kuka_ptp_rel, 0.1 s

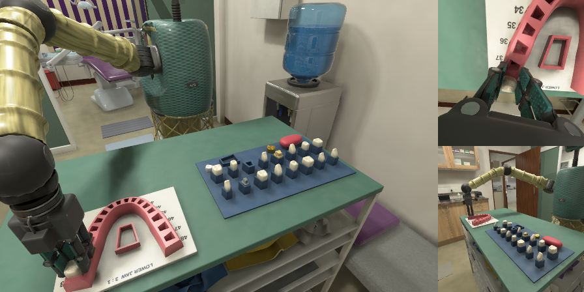R joints 121 36 26 65 -45 -66 19, 907 -510 67, 0 -1 -100, 25 97 -1, 27. Torso joints 604. Base. Camera 1250 -351 478, -76 36 -54, 44 90 -2

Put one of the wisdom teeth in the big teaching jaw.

PTP_REL {A1 0.05, A2 0.22, A3 0.36, A4 0.10, A5 -0.39, A6 -0.20, A7 0.18}
GRIP(42.1)
